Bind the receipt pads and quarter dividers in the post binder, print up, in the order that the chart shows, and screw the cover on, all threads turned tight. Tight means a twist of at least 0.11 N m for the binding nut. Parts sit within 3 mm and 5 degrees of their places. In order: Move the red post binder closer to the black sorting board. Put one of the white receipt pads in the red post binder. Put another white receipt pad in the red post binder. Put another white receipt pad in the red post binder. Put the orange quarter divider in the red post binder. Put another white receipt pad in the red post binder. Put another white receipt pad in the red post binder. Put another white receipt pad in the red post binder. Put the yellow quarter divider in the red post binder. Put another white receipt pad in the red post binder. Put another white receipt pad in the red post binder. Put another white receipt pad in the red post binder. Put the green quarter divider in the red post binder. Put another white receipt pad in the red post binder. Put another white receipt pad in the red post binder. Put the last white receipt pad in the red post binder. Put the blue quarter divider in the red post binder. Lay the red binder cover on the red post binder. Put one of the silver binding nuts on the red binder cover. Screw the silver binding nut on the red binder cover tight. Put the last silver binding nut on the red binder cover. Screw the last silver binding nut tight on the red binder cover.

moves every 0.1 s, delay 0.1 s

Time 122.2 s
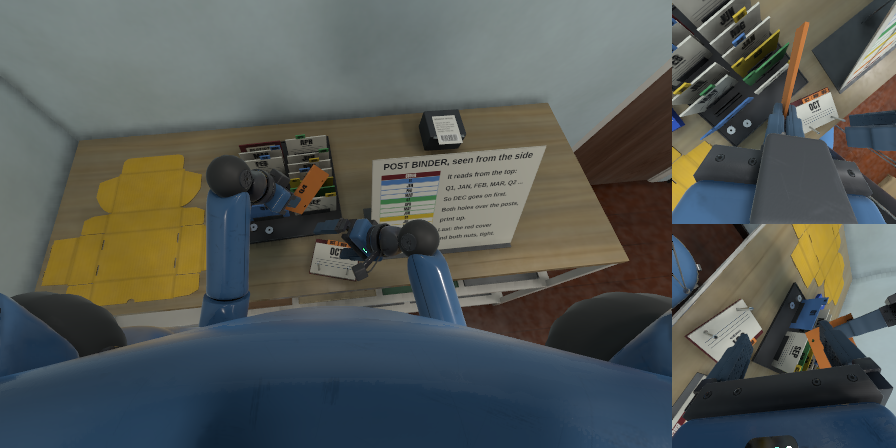C566 R500669316426563524443423527094e565646226 L479664336539588526575485436007e451649250 E500566

R484499507519487494500 L507513450478482475500
R484506507516488488500 L506509460479484479500
R486508506509492490500 L504505477486490487500
R491507504503497496500 L502502493
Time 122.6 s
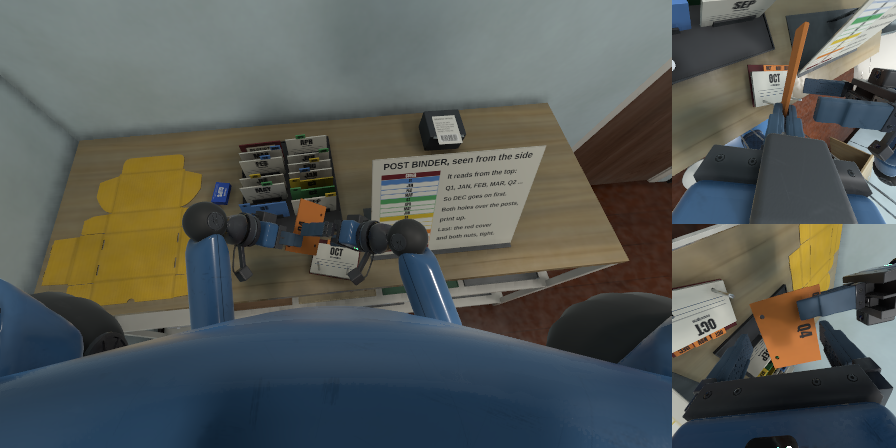C566 R494668319424560527437422495094e566647230 L482669316562577514576445465007e453647230 E500566

R496504502
hold
hold
hold
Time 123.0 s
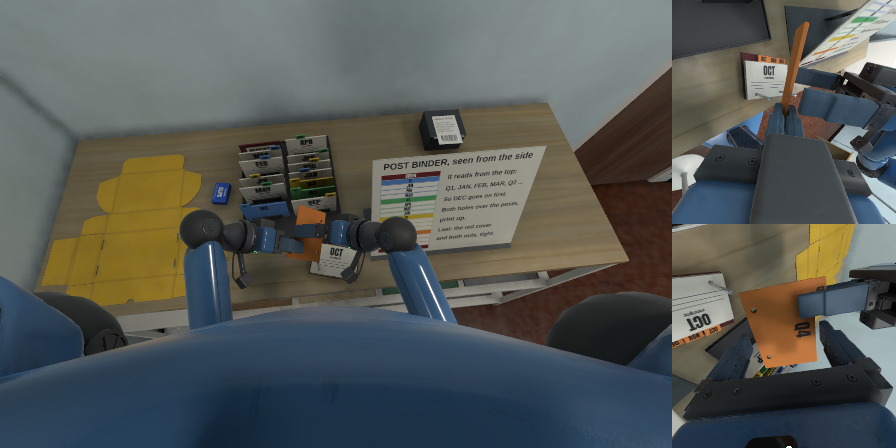C566 R490670320427563527433427488094e566648232 L483670311567573512573437474007e453647228 E500566

hold
hold
R498502501
R495503502499500499500
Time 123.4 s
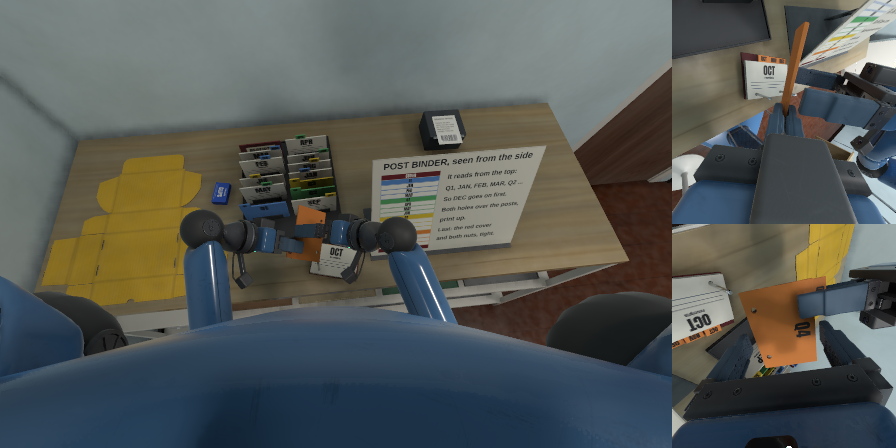C566 R490670320427563527433427488094e566648233 L483670312567573512573437474007e453647228 E500566

R493505503
R492507503500500500460
R494504502500500500460
R498501501500500500460
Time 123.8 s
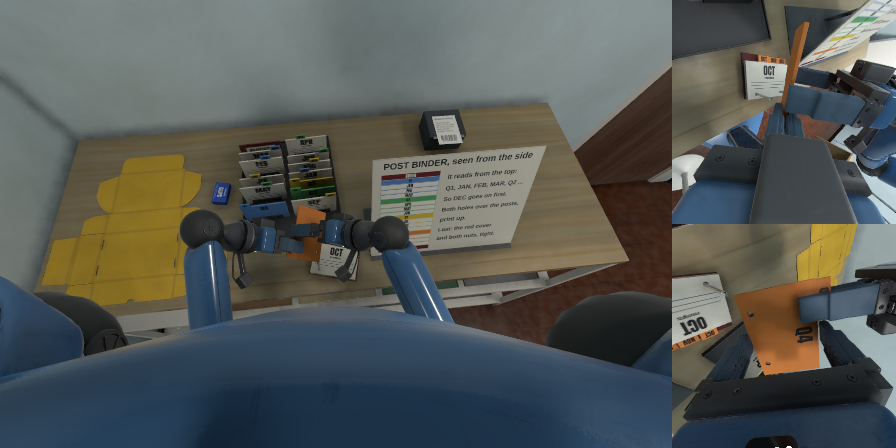C566 R487673321427564526432427488094e565648235 L483670312567573512573437474007e453647228 E500566

hold
R500499499500500500460
R501499499500500500490
R500500500500500500490 L500500500500500500513
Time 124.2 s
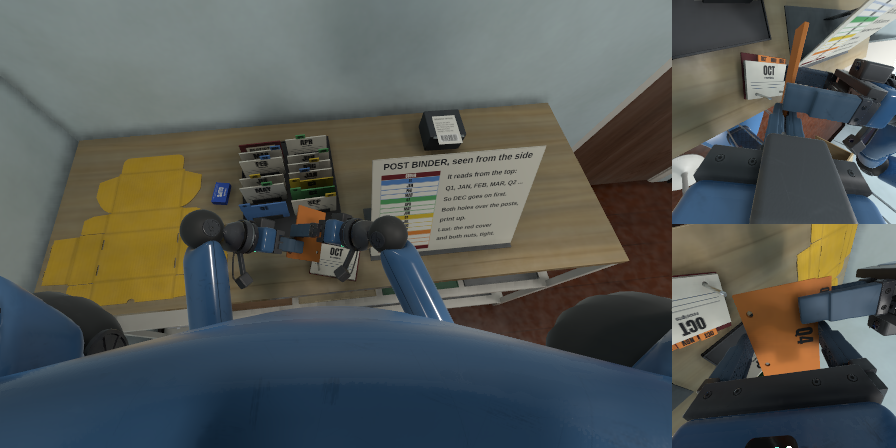C566 R487673321427564526432427488089e565648235 L483670312567573512573437474007e453647228 E500566

R500500500500500500490
hold
hold
hold
hold
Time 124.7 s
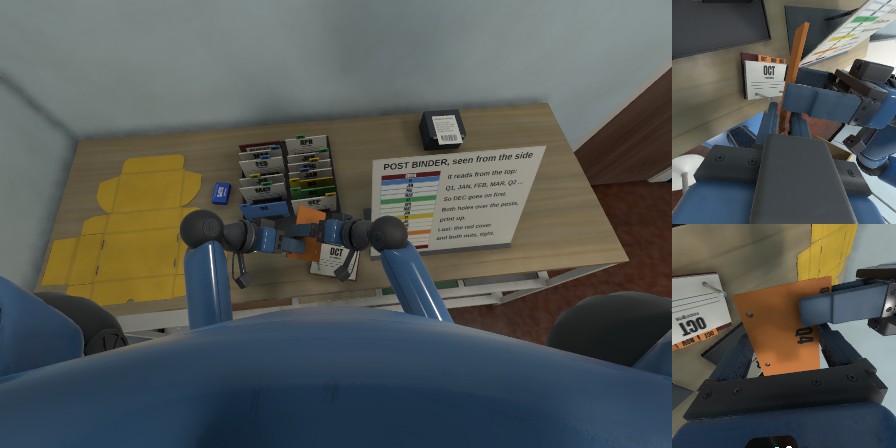C566 R487673321428564526432427488089e565648235 L483670312567573512573437474020e453647228 E500566

L499499500
R501501500 L496496499
R503502501 L492492498
R505504501 L489488498
R506506501499501500500 L486485499501501500500
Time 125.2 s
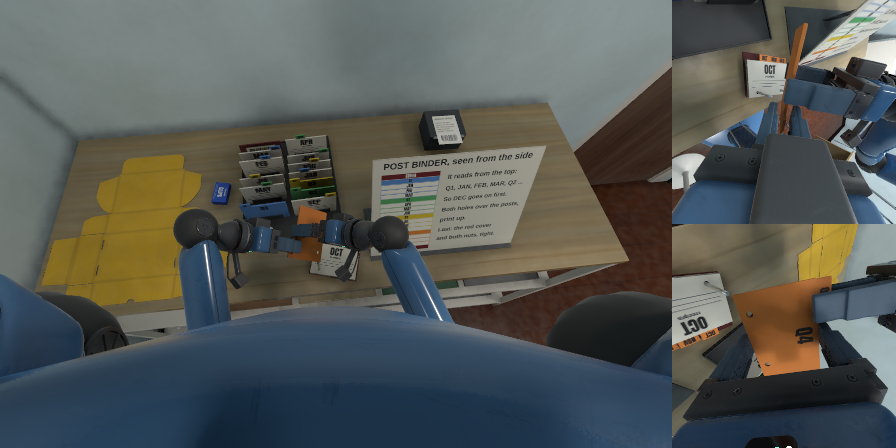C566 R488673321427564526432427488089e565648235 L481668311567573512573437474020e454647228 E500566

R507510502492508499500 L487484507505504500500
R508513503483516497500 L491486516510509500495
R509514503478522494500 L495492523513514504500
R510514503476526493500 L498499528514518508500
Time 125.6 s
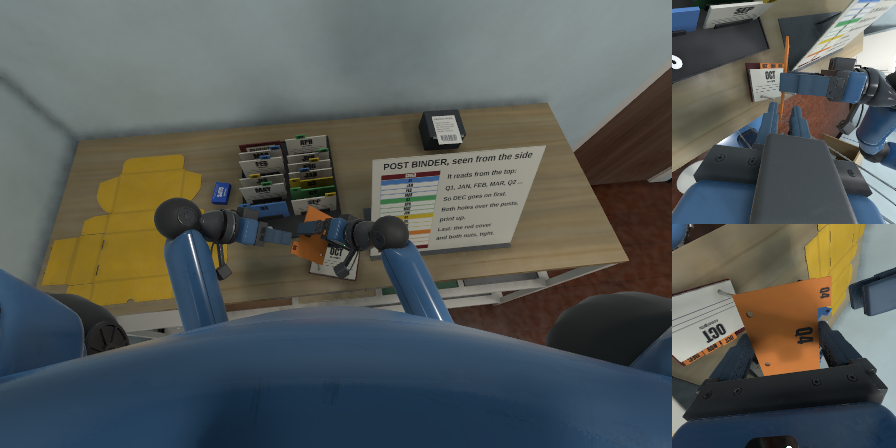C566 R491678323434570526430430512089e565648236 L476661316568572513570441460019e454648235 E500566

R510514503476529492500 L502507532514521513500
R509514503477530491500 L504513533514523517500
R510513502478530489500 L505518533512525520500
R510511501479531489500 L505521534510526522500
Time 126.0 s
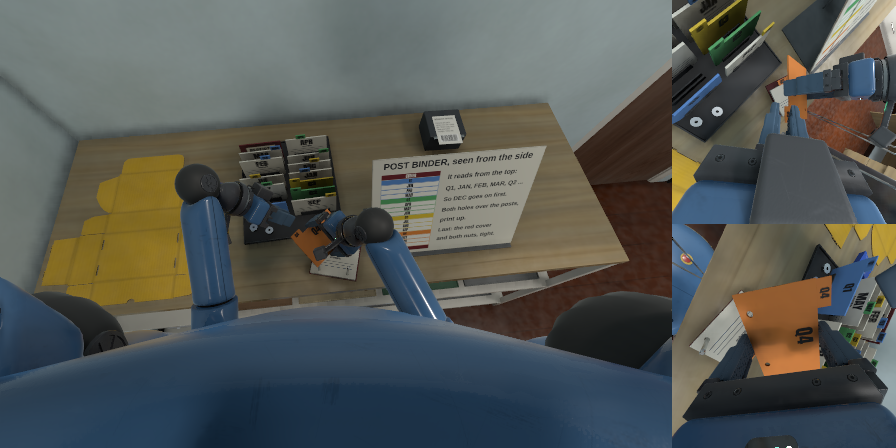C566 R495685324455587522440452564089e562649242 L477665329555583508561467428015e451649250 E500566

R508509500481532488500 L505522534508526523500
R507509500483532488500 L504522532506526523500
R506507499484533488500 L503520530504523522500
R506505498486533488500 L503518528502519520500
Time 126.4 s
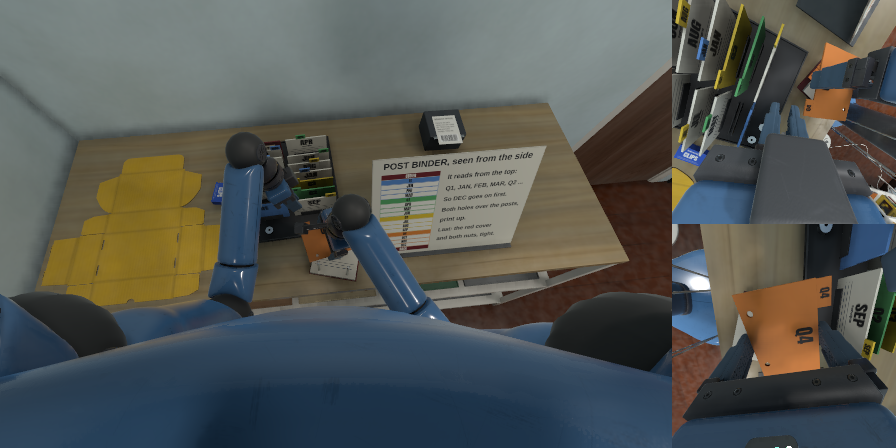C566 R499689324481597512474483595089e556649251 L479675344525597501533492406015e453647267 E500566

R504504498489530488500 L503515523501514518500
R503503498491526490500 L503511518501510514500
R501501498495516495500 L502505510501505508500
R500500499
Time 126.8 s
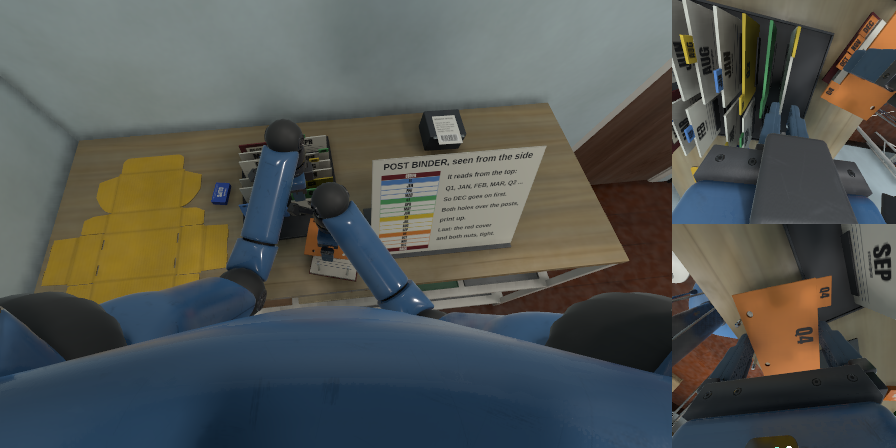C566 R501691323499600500515500599089e549648260 L480681354501600499515499401015e459643279 E500566

hold
hold
L500500499500500500500
hold
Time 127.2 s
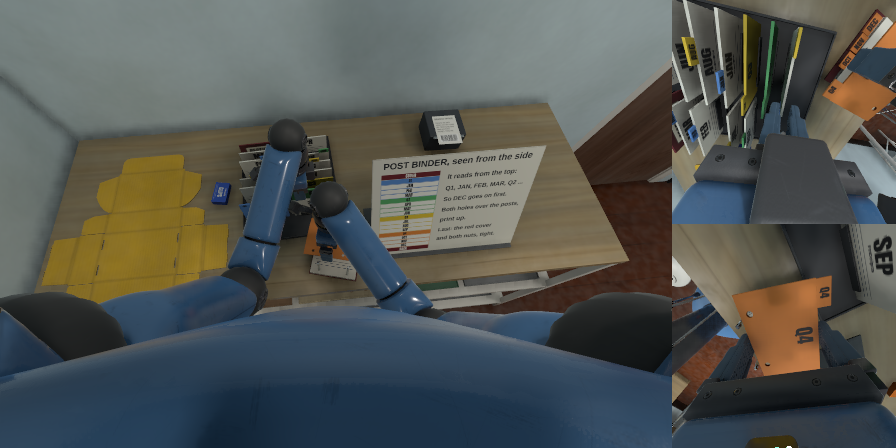C566 R501691323500600500516500599089e549648261 L480681354500600500515500401015e459643280 E500566

hold
L500500500
R501499498 L500500500
R503499492500500499500 L500502500
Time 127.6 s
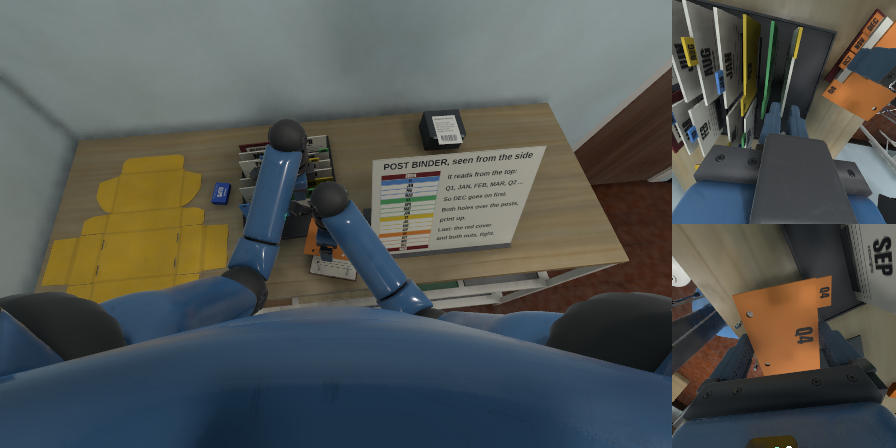C566 R501691323499600500516500599089e549648261 L480681354500600500515500401015e459643279 E500566

R506500487 L500506500
R507500485 L500512500
R506500486499500500500 L500517500
R504501490 L500520500
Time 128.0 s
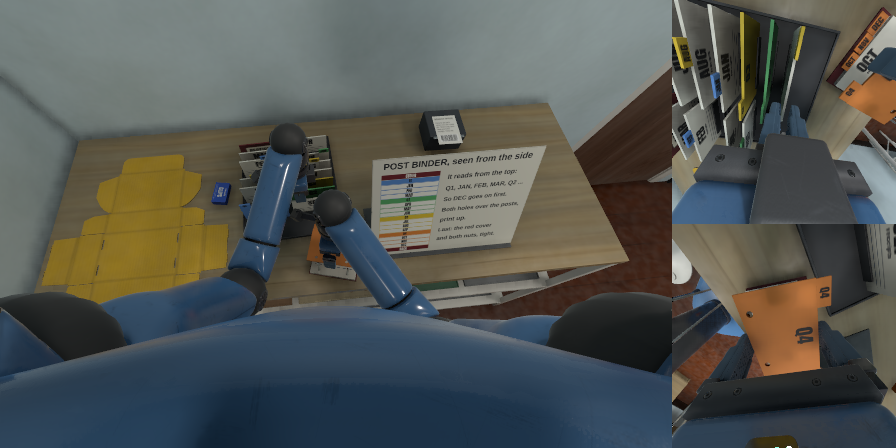C566 R503691318500600500516500599089e551648257 L480685354500600500515500401015e459643279 E500566

R502503495 L500519499
R501504498 L499514499
R500505500 L500508500501500500485
R500506500 L500503501
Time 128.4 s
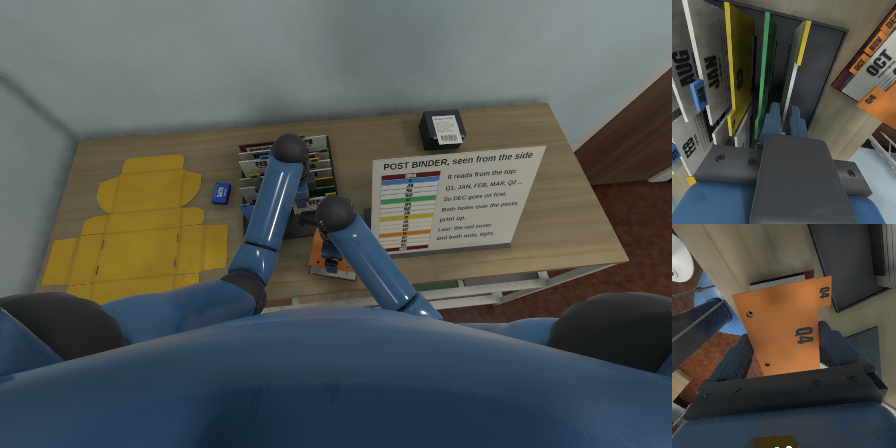C566 R504692315500600499516501599089e553649255 L480693354500600500515500401015e459644277 E500566

R500505500
hold
hold
R500500500
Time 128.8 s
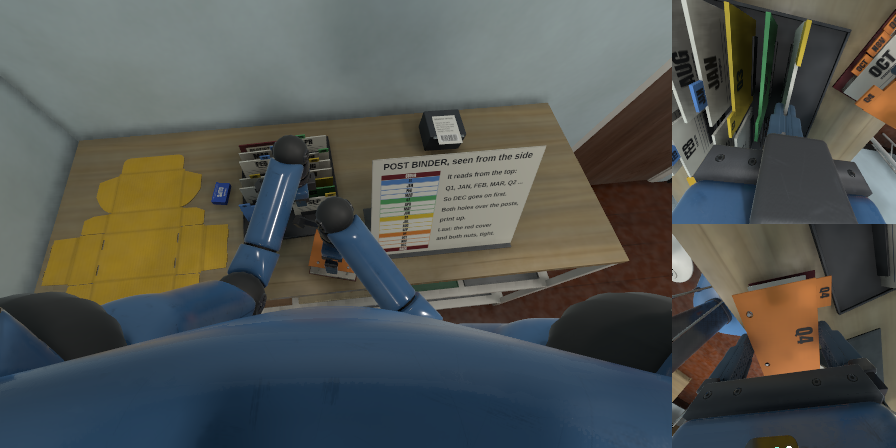C566 R504694316500600499516501599089e553649255 L480693354500600501515501401003e459644277 E500566

hold
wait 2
R500508500
R500517500
R500524500
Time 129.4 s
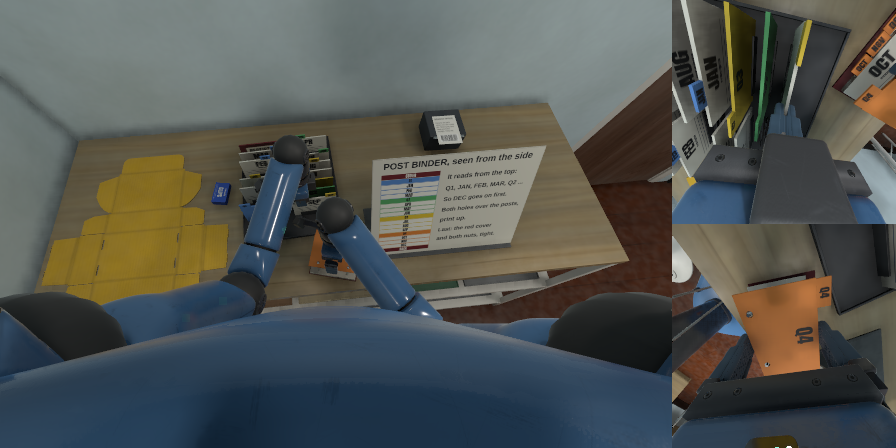C566 R504695316500600499516501599089e553649255 L480693354500600500515500401003e459644277 E500566

R500526500
R500521500
R500513500500500500510
R500505500
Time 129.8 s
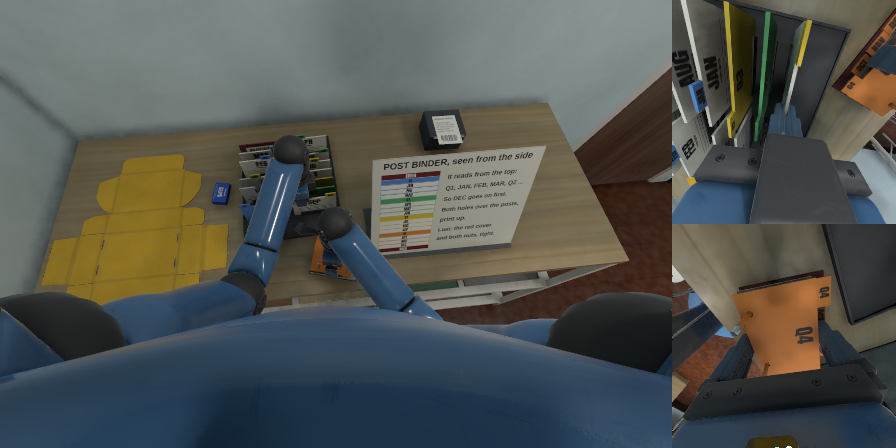C566 R504705316501600499516501599089e554649254 L480693354500600500515500401003e459644277 E500566

R500501500
hold
R500499500 L500499500
R500495500 L500495500
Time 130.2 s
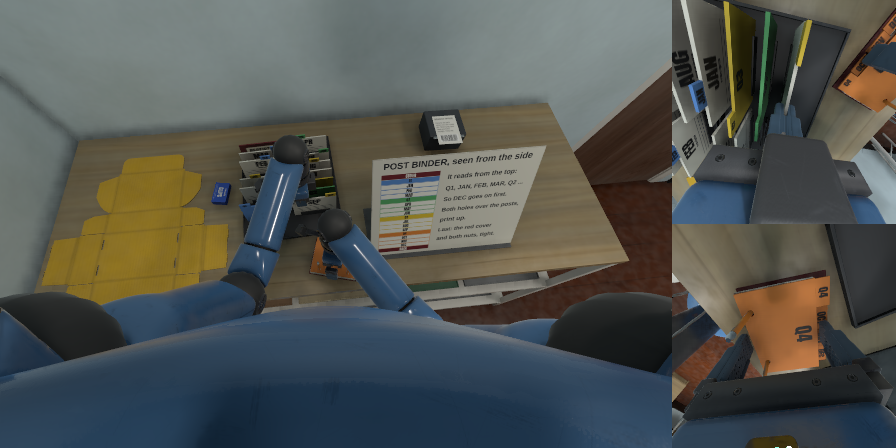C566 R504707316501600499516501599094e554649254 L480693354500600500515500401003e459644277 E500566

R500490499501499501500 L500489500
R498486499502497506500 L500482500
R496483499504494512500 L500475500
R496480498506490516500 L500471500500500500500
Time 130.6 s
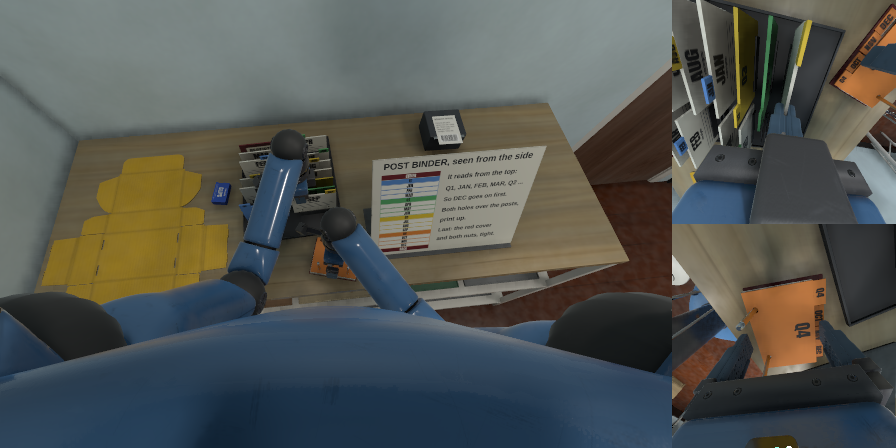C566 R503703315494600501513500599094e555649252 L480687354500600500515500401003e459644278 E500566

R495477498509487519500 L501470498
R495475500512484521500 L501475492503500497500
R496474501515482521500 L501483486506500493500
R496473501520480519500 L501490479507498490500
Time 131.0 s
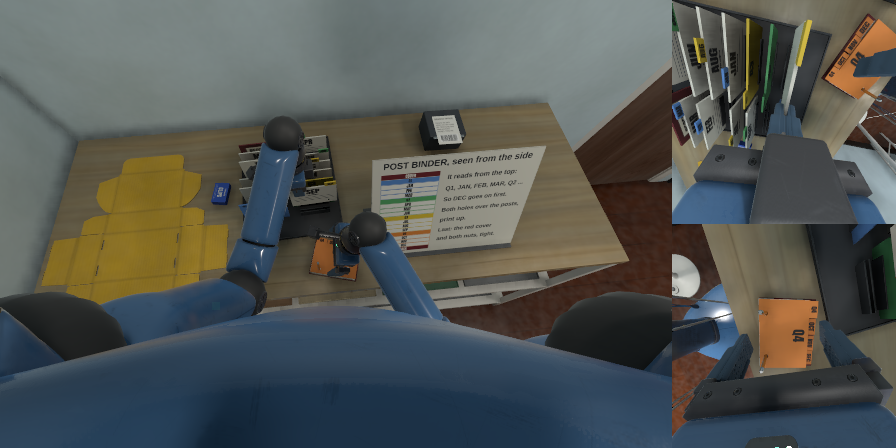C566 R501694315468594510496489599094e562649242 L480676353502600503515502401003e459644278 E500566

R496472501524478517500 L501493475508495489500
R497471503527478515500 L502495471506490487500
R498471504529480512500 L503496468503485484500
R499472505530482509500 L503497467498479481500
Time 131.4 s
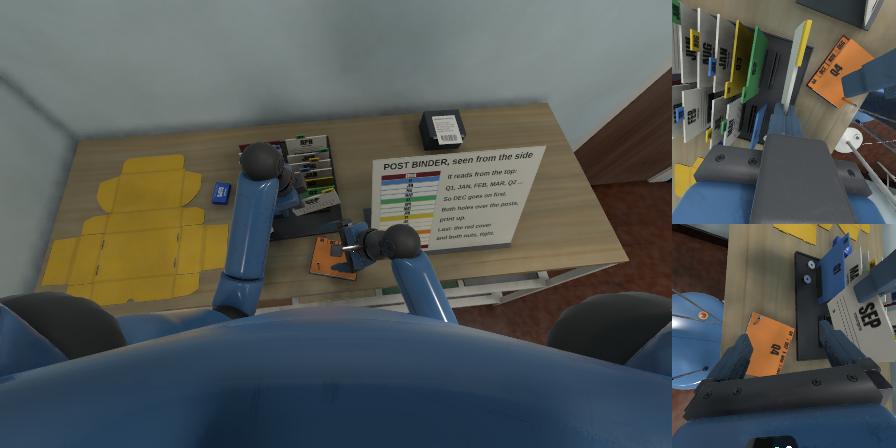C566 R500681316440576524473452584094e567647229 L481673342518597514524510403003e454648262 E500566

R498474505530483506500 L504498467492473478500
R496478505529484502500 L503498467488472477500
R495482505528484498500 L502497466485473477500
R492488504525483493500 L502497468482474478500
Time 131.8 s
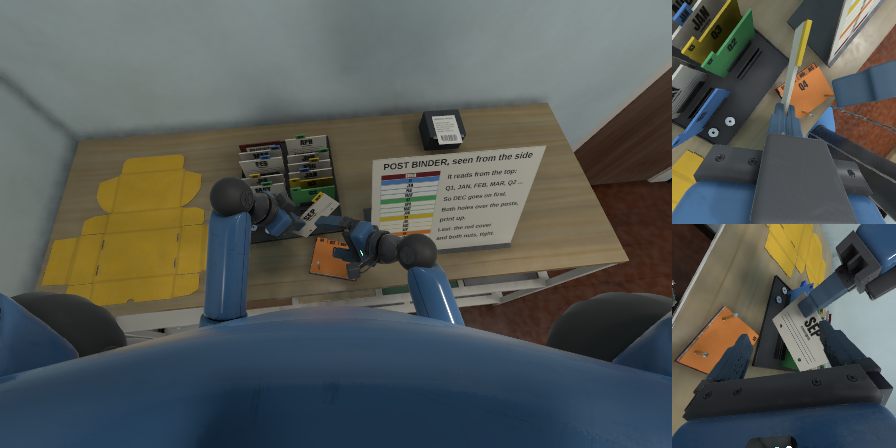C566 R499670318425556536461420545094e567645221 L482672327542589517558488420003e450649243 E500566

R489494504521482488500 L502497471480475480500
R485502502518479483500 L501498476478475481500
R484507501515477481500 L500498482478477483500
R487508501509485488500 L500499490486486490500
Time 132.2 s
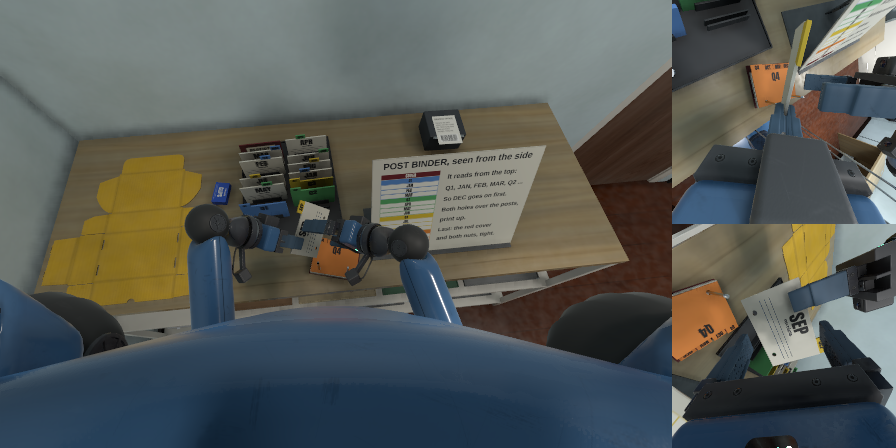C566 R493668320425559531437422498094e567646227 L483670314564576513574444462003e452647230 E500566

R492507502
R496504501 L500500500499500500500
R499500500500500500500
hold
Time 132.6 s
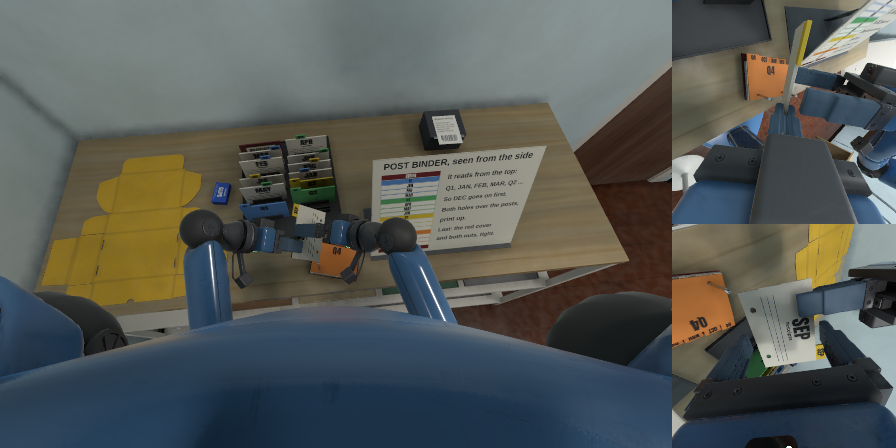C566 R490670320427562528433427488094e566647232 L483670312567573512573437474003e454647228 E500566

hold
hold
R498502502499499499500
R495505503498499499500
R492507503
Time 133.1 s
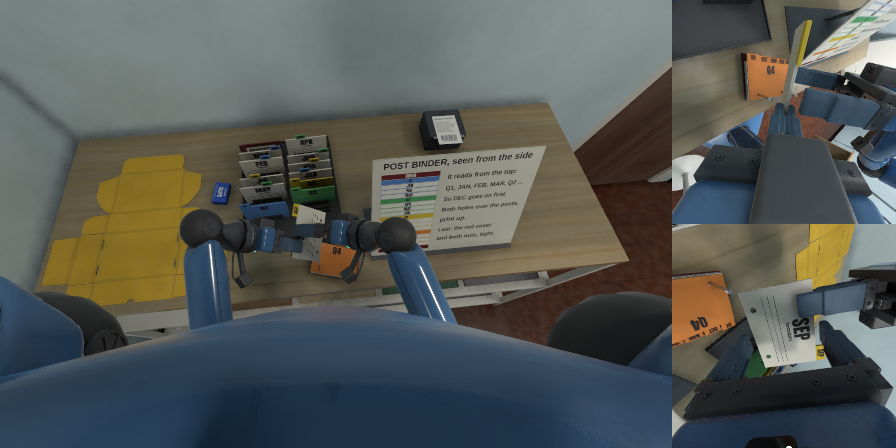C566 R490670320427563527432427488094e565648233 L483670312567573512573437473003e453647228 E500566

R492506503500500500460
R495504502500500500460
R499501501500500500460
R500500500
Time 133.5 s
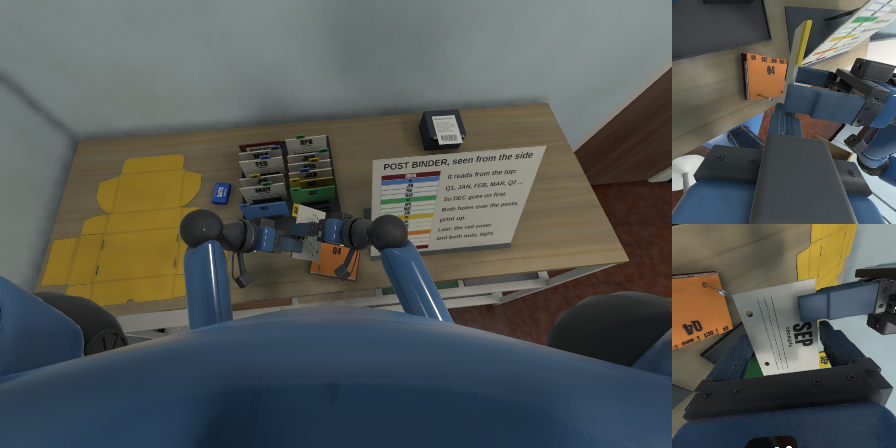C566 R487673322427564526432427488094e565648236 L483670312567573512573437473003e453647228 E500566

R500499500500500500490
R500500500500500500490
R500500500500500500490 L500500499500500500517
hold
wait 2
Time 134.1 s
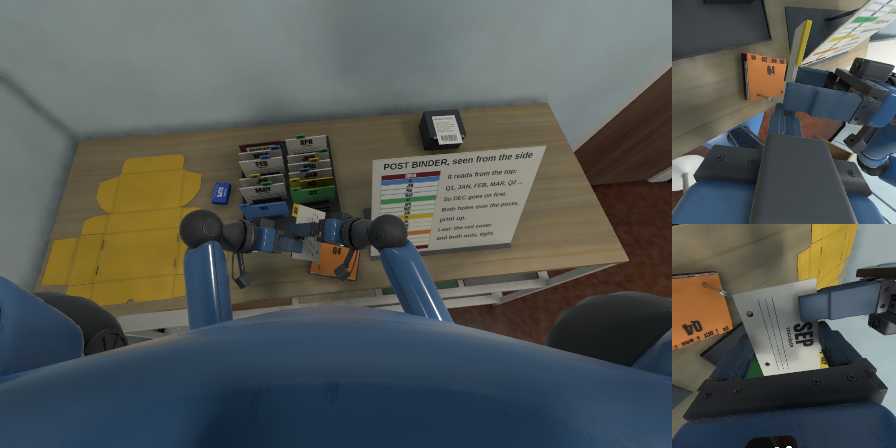C566 R487673322427564526432427488089e565648236 L483670312567573512573437473003e453647228 E500566

hold
hold
L500499500
R501501500 L497496500
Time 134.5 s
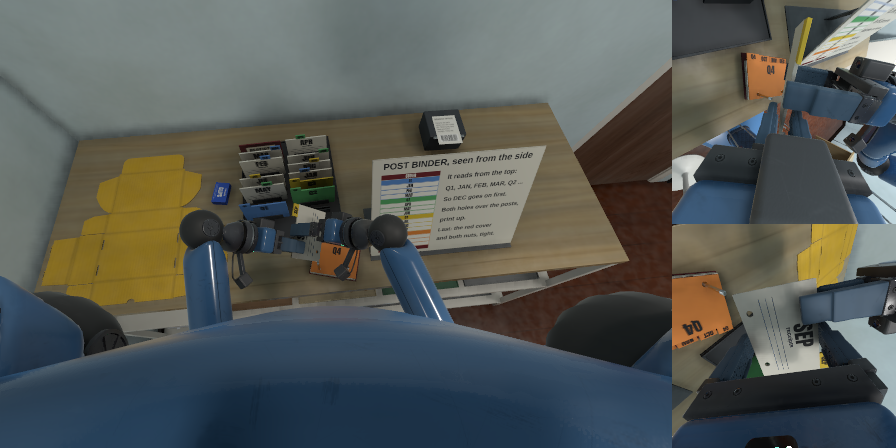C566 R487673322427564526432427488089e565648236 L483670312567573512573437473020e453647228 E500566

R503502500 L492492499
R505504500 L488487498
R506506501499501500500 L486485500500500501500
R507510502492508498500 L484490514502500508500
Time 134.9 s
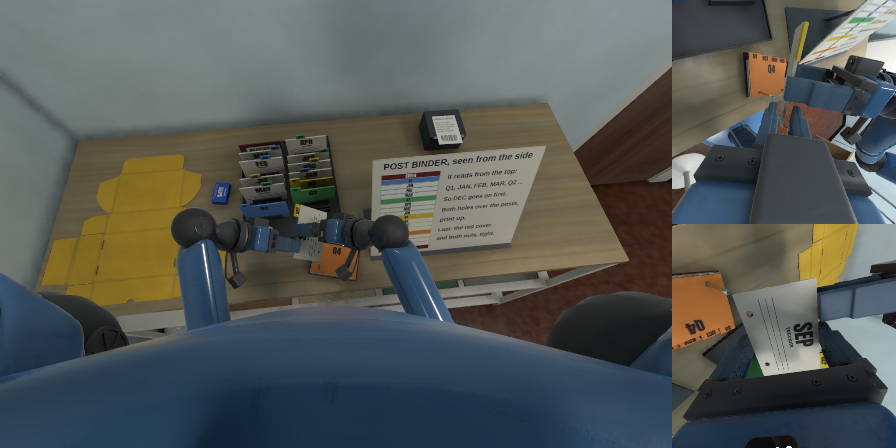C566 R488674322427564526432428488089e565648235 L480667311567573512573437473020e454647229 E500566

R508512503484517496500 L484497530504502515494
R509514504479523495500 L489504542505507518500
R510514504476527493500 L496508550506512519500
R510514504476529492500 L504510555507517520500
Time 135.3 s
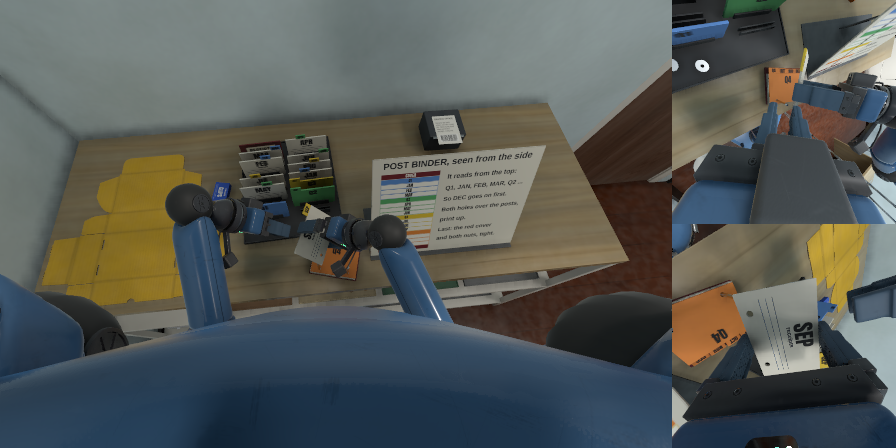C566 R492679323437573527430432519089e564648237 L473665323553584513582453467020e451649243 E500566

R510513503478530491500 L510512557507522519500
R510512501479531490500 L514515557506526518500
R509511501480532489500 L516516558505529517500
R508510501481532489500 L517516558504530516500
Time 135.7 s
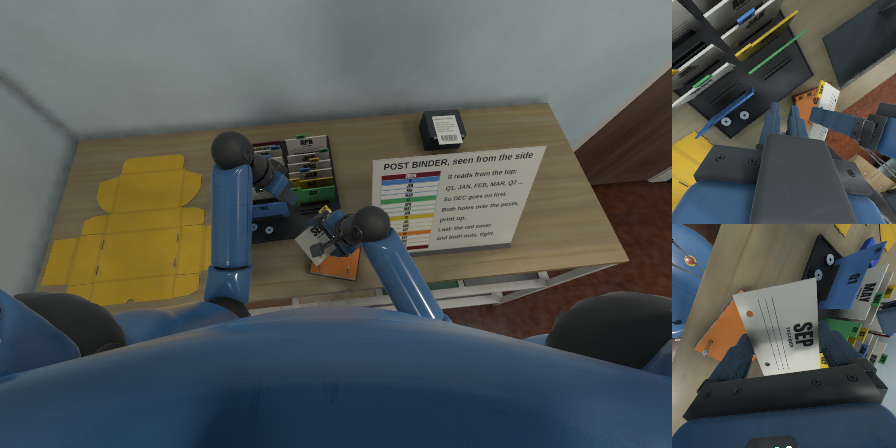C566 R496685324459589523443456569089e561649244 L477671347531595508575481437014e453647269 E500566

R507508500482532489500 L517515557503530515500
R507507498484533488500 L517515553502529513500
R506506497486533488500 L516514548501528511500
R504504497488530490500 L513511541501525509500
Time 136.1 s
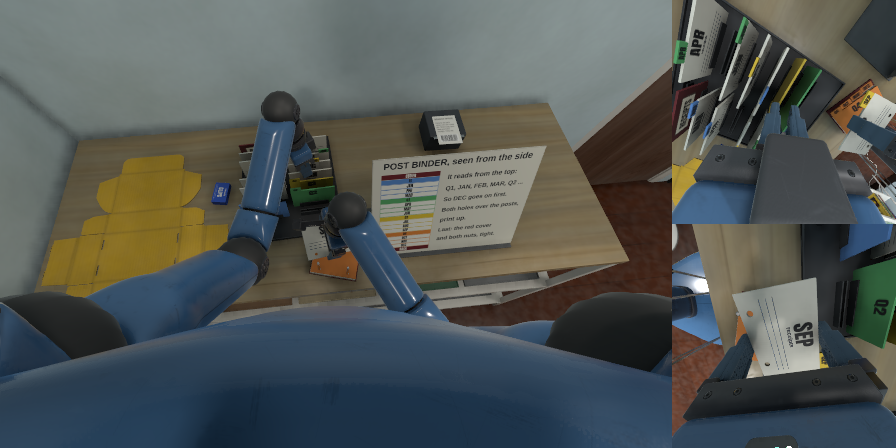C566 R499689324485598511481486597089e554649254 L484678372511599501542497409014e461635295 E500566

R502502497491525491500 L509508532501520507500
R501501498495515495500 L505505518501511504500
hold
R500499499500501500500
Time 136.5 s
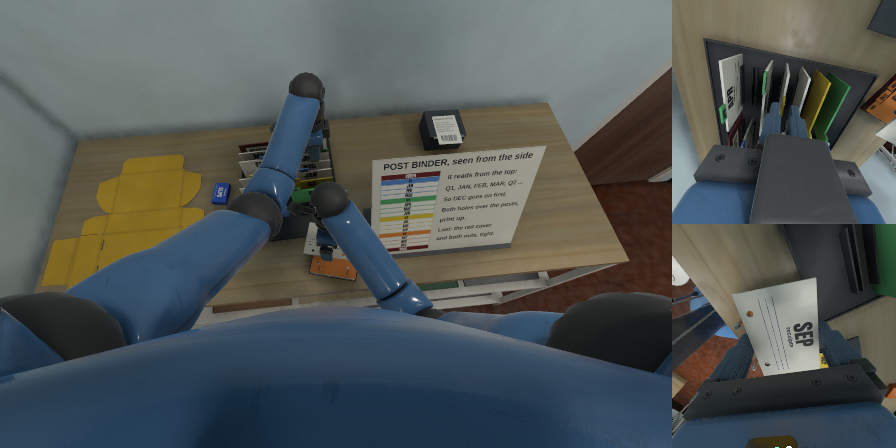C566 R500691323499600500516500599089e549648261 L489681386500600500514500401014e467623309 E500566

R500499499500500500500 L500500499500500500500
hold
hold
hold
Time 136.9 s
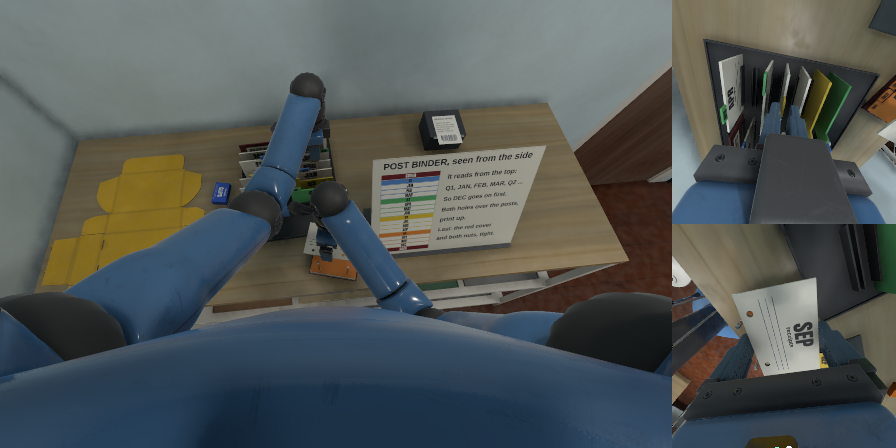C566 R501691323499600500517500599089e549648261 L489681386500600500514500401014e468623310 E500566

R503500493 L500502500
R506499485 L499506499501499500500
R507499483 L499511499
R506500486 L500516499500500500500
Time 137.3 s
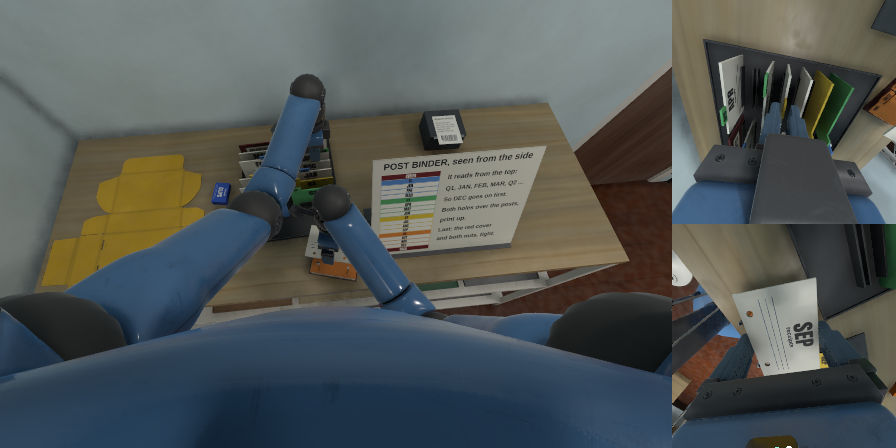C566 R502691320499600500517500599089e551648258 L489683386500600500515500401014e468623309 E500566

R504502491499499499500 L500520499
R502503496 L500520500
R501505498 L500514501
R500505499 L500507501500500500486
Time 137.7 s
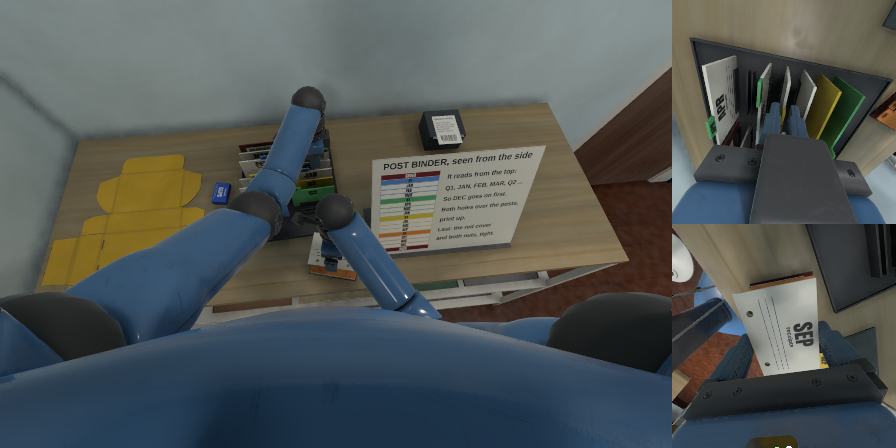C566 R504691316500600499516501599089e553649255 L489691386500600500515500401014e467623310 E500566

R500505499 L500503500
R500505499
hold
hold
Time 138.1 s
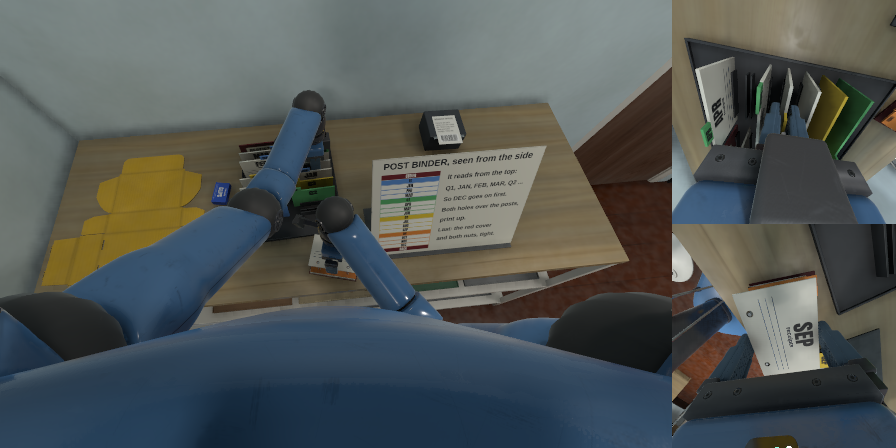C566 R504694316500600499516501599089e553649255 L489693386500600500515500401010e468622310 E500566

hold
hold
hold
R500508500
R500516501
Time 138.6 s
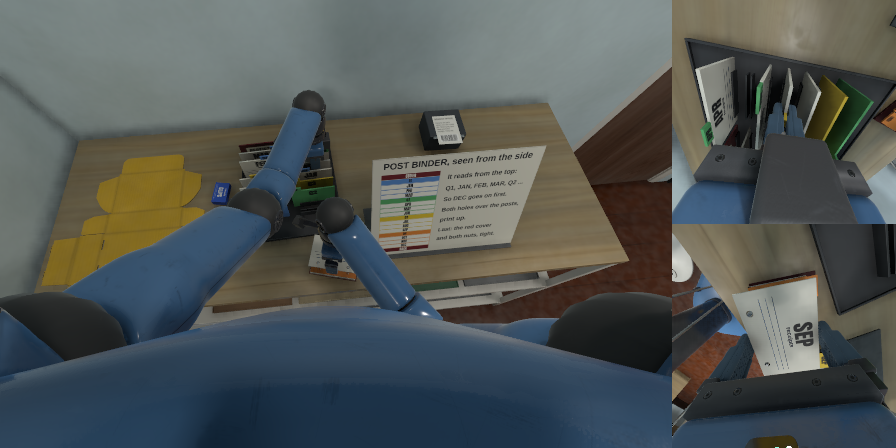C566 R504694316500600499516501599089e553649255 L489693386500600500515500401007e468622310 E500566

R500522501
R500524500
R500519500
R500512500500500500510
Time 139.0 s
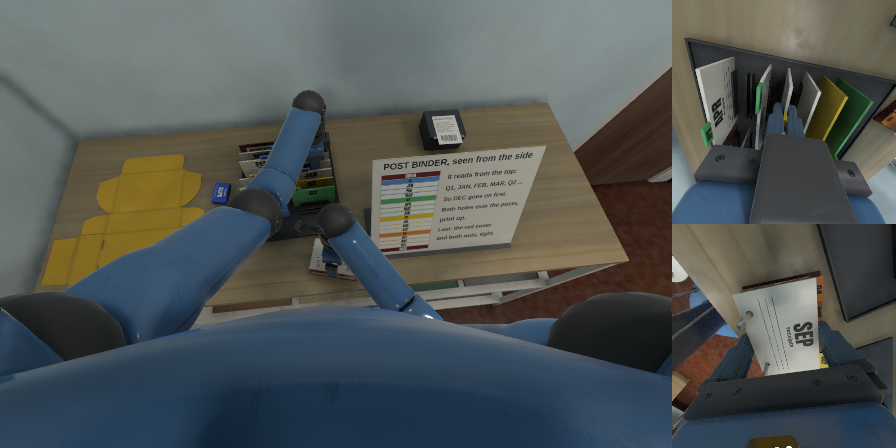C566 R504703316500600499516501599089e554649254 L489693386500600500515500401007e468622310 E500566

hold
hold
hold
R500500500
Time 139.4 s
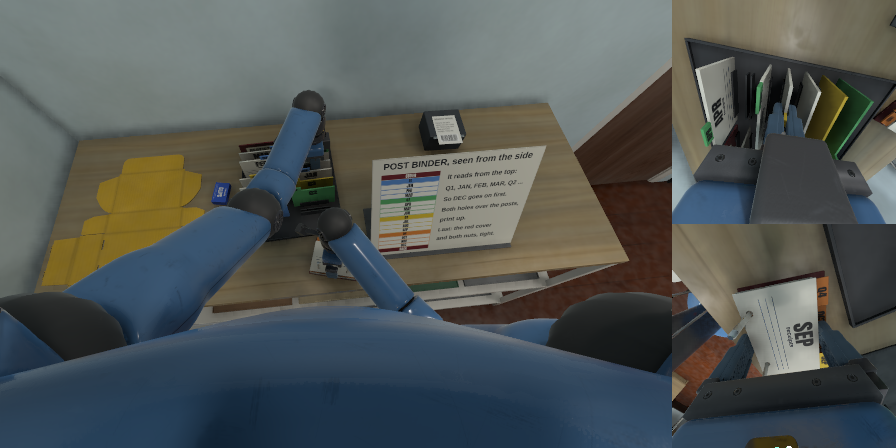C566 R504706316500600499516501599094e554649254 L489693386500600500515500401007e468622310 E500566

hold
R500499500 L500499499
R500495500 L500495499
R499490499500499501500 L500489500
R498487498501494503500 L500481500
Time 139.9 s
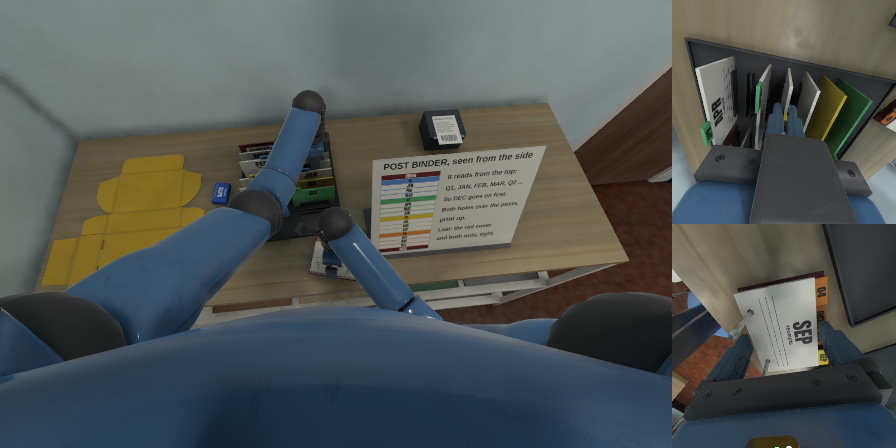C566 R504706316500600499516501599094e554649254 L489692386500600500515500401007e468623310 E500566

R497485497502489506500 L500474500
R496484495502485510500 L500466500
R495483494502482512500 L500460499501500500500
R494483495504480513500 L501461494507502500500
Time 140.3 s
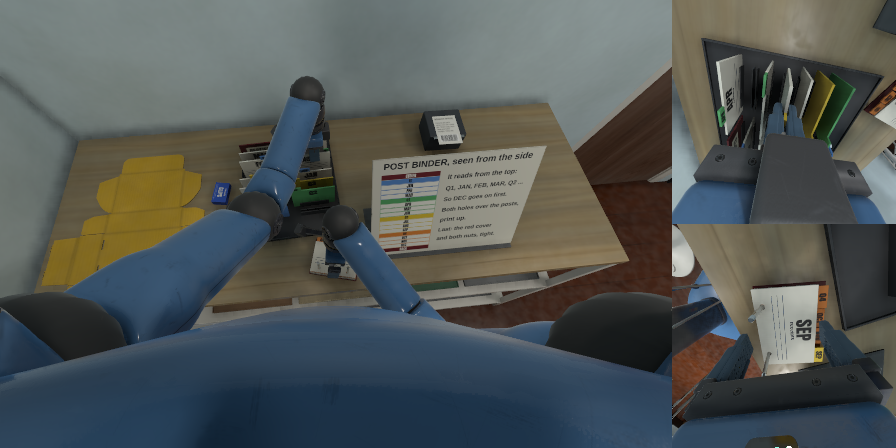C566 R503699315491600500501500600094e556649251 L489681386500600500515500401007e468623309 E500566

R494483495506480513500 L501464488513504500500
R494482495508478513500 L498467479513499499500
R493481495510476515500 L496471469511490498500
R492481496513474515500 L495479460506480494500
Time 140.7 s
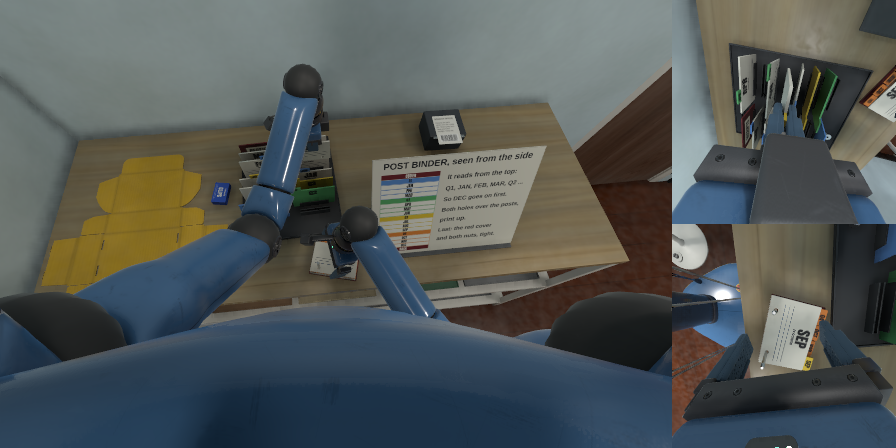C566 R500691312471596503470488595094e560649245 L488665381501599516513515402007e466632299 E500566

R493480497516474514500 L495488454500472489500
R493480499519473513500 L495497450496469483500
R493480501522472512500 L496504448494469478500
R493480501525473510500 L497509447491472474500
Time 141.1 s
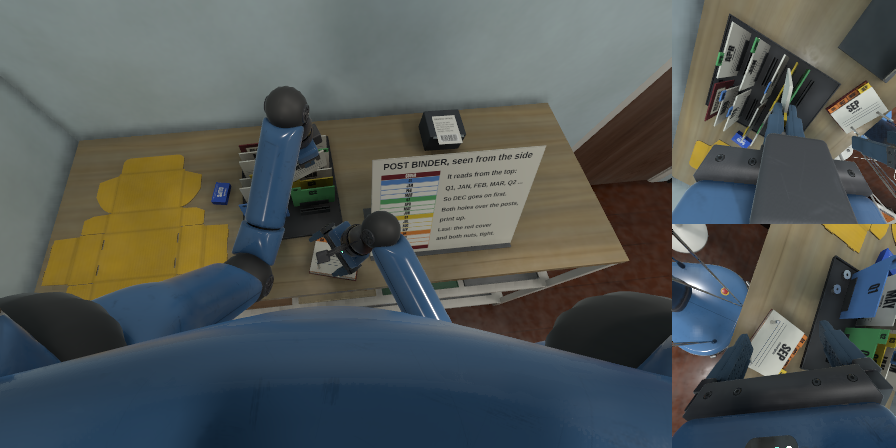C566 R497684311451587507445463574094e564648238 L487658365507597522545516412007e461641283 E500566

R494481502528474508500 L498511446488475472500
R493483504528477506500 L498512448486477471500
R493484505528480505500 L498512452485478471500
R493486506525485504500 L498511460484480472500
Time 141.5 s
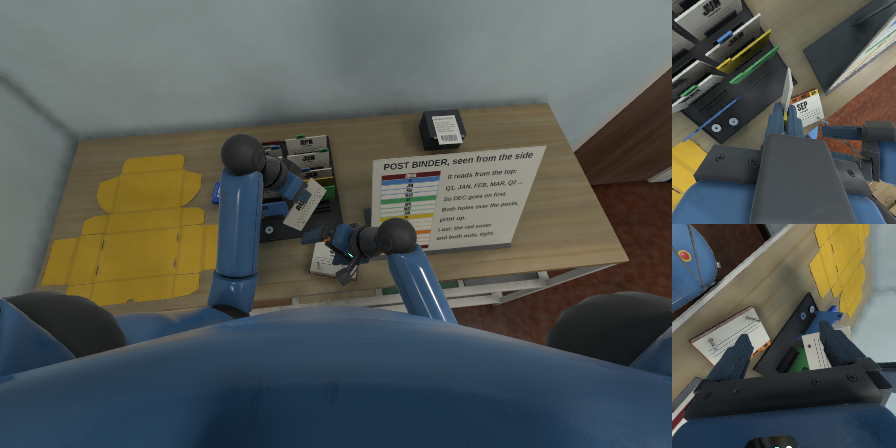C566 R494674313434573517430432521094e566647232 L485663339541590516578475442007e452648260 E500566

R494490507520491503500 L498508468483482475500
R493496507512496502500 L499505480488487484500
R493503505 L500502492495495494500
R495504502
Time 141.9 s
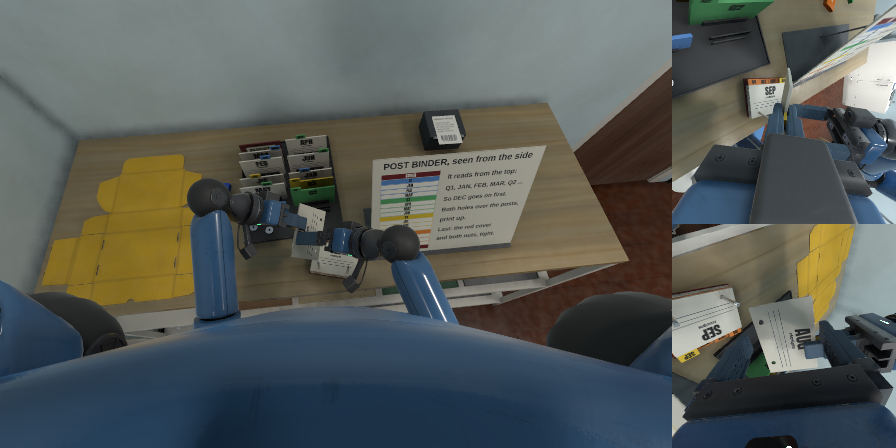C566 R491670315427563526433427488094e568647229 L485666325567574512574438473007e451649243 E500566

R498502501
hold
hold
hold
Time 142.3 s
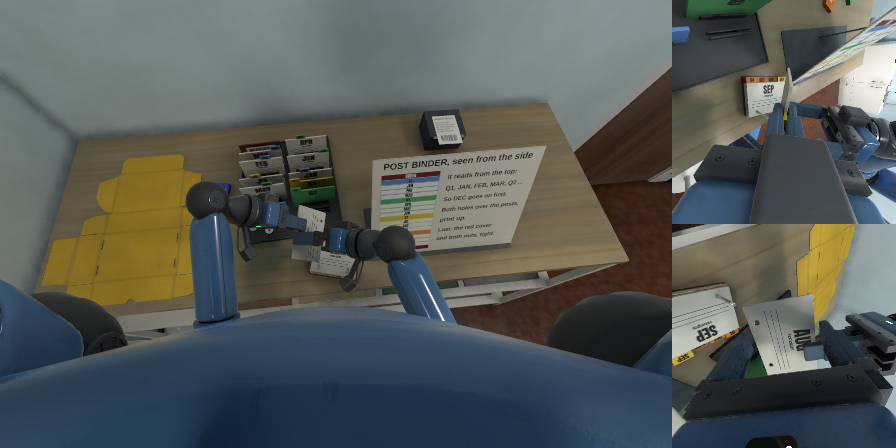C566 R489671316427563527433427488094e568647229 L485666324567573512573437473007e451649242 E500566

hold
R499502501
R496504502500499500500
R493505503
